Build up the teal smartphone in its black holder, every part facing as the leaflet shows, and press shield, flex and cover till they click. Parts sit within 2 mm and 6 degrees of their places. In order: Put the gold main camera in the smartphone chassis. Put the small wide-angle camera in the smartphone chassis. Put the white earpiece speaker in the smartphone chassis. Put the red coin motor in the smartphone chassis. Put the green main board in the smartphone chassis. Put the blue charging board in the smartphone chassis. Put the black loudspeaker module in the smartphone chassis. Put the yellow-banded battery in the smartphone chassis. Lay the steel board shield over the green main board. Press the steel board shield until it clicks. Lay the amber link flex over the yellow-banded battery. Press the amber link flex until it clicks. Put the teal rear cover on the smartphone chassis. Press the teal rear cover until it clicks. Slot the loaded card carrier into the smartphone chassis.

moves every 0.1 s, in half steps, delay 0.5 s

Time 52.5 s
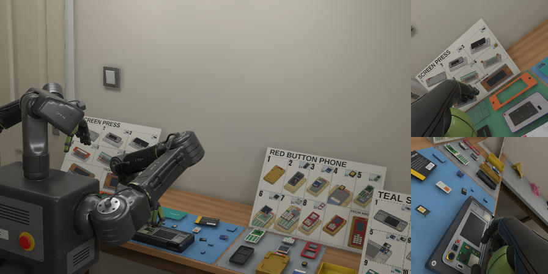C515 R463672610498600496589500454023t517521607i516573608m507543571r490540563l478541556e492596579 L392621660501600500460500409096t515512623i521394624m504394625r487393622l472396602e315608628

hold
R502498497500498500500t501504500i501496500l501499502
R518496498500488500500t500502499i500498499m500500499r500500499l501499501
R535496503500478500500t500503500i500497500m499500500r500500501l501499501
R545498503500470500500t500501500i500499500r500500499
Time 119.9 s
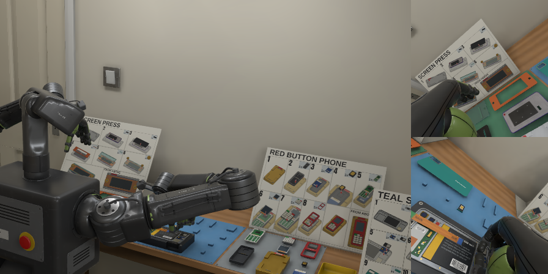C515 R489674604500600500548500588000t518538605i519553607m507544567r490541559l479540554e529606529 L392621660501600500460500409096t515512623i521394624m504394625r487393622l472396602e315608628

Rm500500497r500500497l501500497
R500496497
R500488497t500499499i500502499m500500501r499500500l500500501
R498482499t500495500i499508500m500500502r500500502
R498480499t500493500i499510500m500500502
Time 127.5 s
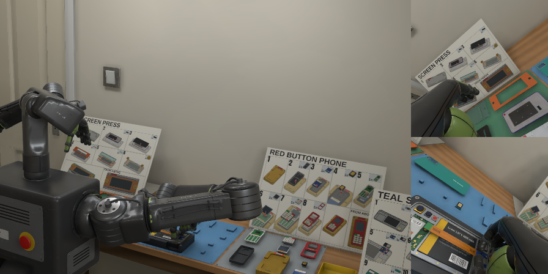C515 R491677604501600509547492588000t517535607i519556608m506544566r490541559l478541553e531611525 L392621660501600500460500409096t515512623i521394624m504394625r487393622l472396602e315608628

Ri500501499m500500505r500499505l500500503
Rm500500502r500499504
R500492497m500500502l500500502
R500484497m500500502r500500502
R500478500497502500500m500500503l501499503
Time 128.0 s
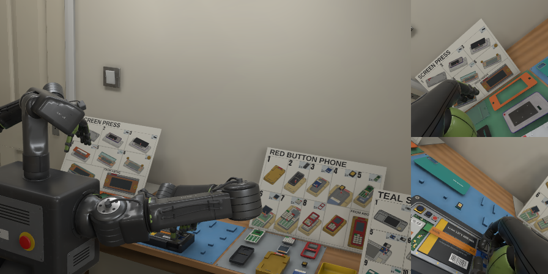C515 R491677604501600509547492588005t517533607i518561609m506544567r490541560l478540554e531611525 L392621660501600500460500409096t515512623i521394624m504394625r487393622l472396602e315608628

R499476502492502501500e495478507
R499472502489500502500l500499501e493472507
R499470502489498502500
R498480499493500500500
hold
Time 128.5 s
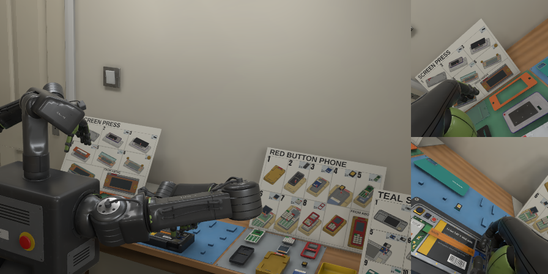C515 R491676604501600509547492588005t517533606i518561608m506544572r490540565l478540558e531611525 L392621660501600500460500409096t515512623i521394624m504394625r487393622l472396602e315608628

Rl501500500
hold
hold
Rt512505502i499506504m500499504r500500501
Rt534521499i498537511m498509530r499500517l500499506
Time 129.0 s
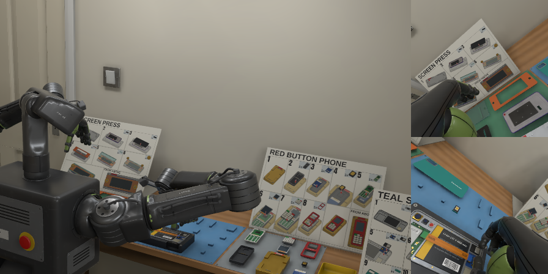C515 R490670604500600500548500588005t517533607i518561608m506544574r490540566l478539560e529605526 L392621660501600500460500409096t515512623i521394624m504394625r487393622l472396602e315608628

Rt544538489i503565501m497551551r496527548l496507529
Rt533549475i507563488m498596530r493579545l487541543
Rt507550468i508539482m500592496r494597513l479577521
Rt493534475i506515489r496572482l486573494
Rt491515489i503508493m501516488r500520489l495531489
Rt496500502i498494506m500501500r500502498l499507493
Rt496486511i491463524m499461518r501480511l500496503
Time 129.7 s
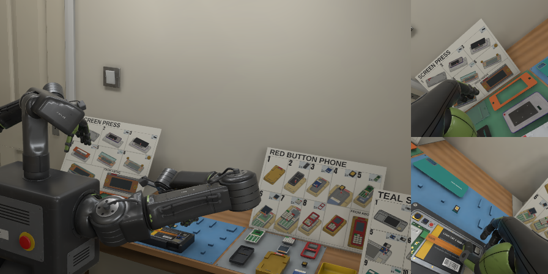C515 R490670604500600500548500588006t543545609i516586619m505547596r490539579l480538564e529605526 L392621660501600500460500409096t515512623i521394624m504394625r487393622l472396602e315608628

Rt488472514i491431528m500413505r504432509l507461512
Rt477460507i496424514m502408468r506409475l516428493
Rt469459496i500449501m503444450r505433450l516435467
Rt478473492i501478497m502483465r503476456l519471460
Rt488486496i500495499r501497481l506495478
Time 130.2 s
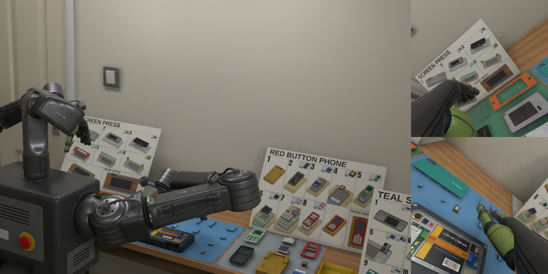C515 R490670604500600500548500588028t560601575i525640601m504648608r483636606l459615593e529605526 L392621660501600500460500409096t515512623i521394624m504394625r487393622l472396602e315608628

Rt496495498m500499496r500500494l501499492
R498498499t497496499i500494498r500500498l500500496
R489498502504498498500
R477500505508496496500
R469502505511494495500
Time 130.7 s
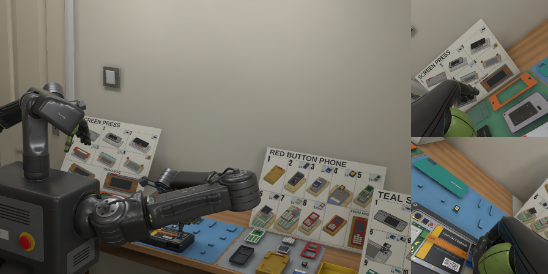C515 R490670604500600500548500588000t527551583i517554626m506544578r490540572l478539570e529605526 L392621660501600500460500409096t515512623i521394624m504394625r487393622l472396602e315608628

R468502507513494495500i500499500
R471502506512496494500
R474502506511496495500i500500501
R478502504510496497500
R482504502507496497500
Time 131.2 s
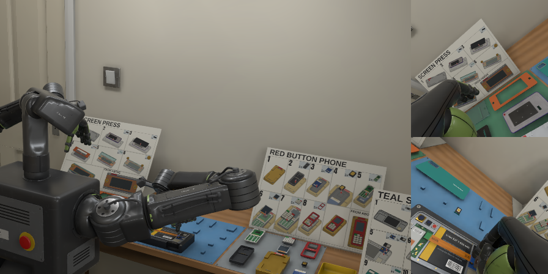C515 R488670605502600503547496588000t521544581i517548624m506543574r490540566l478538560e529605528 L392621660501600500460500409096t515512623i521394624m504394625r487393622l472396602e315608628

R487504501504498498500
R493506500503498500500
R496508499
R498512499
R500512497
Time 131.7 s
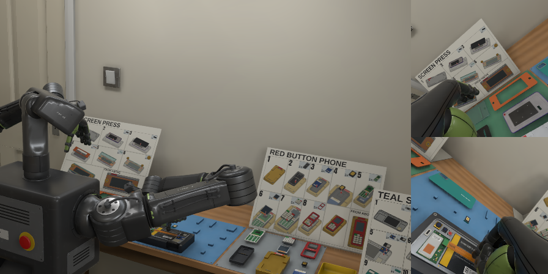C515 R481671607506599514542485589000t521544581i517547624m506543574r490540566l478538560e527605535 L392621660501600500460500409096t515512623i521394624m504394625r487393622l472396602e315608628

R500518497500500500500
R500522497e499504509
R500524497
hold
hold
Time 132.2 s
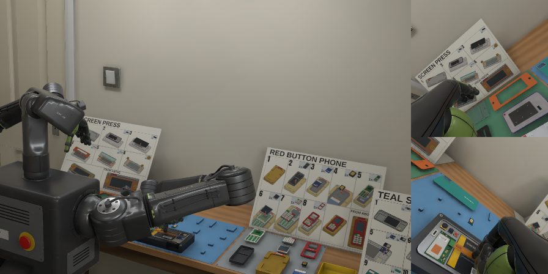C515 R479673608507598517541482589000t521544581i518546624m506543574r490540566l478538560e527607538 L392621660501600500460500409096t515512623i521394624m504394625r487393622l472396602e315608628

R500514497
R500504497i499504501
R500490497i499504501
R500476497i499504501
R500466497i499503501
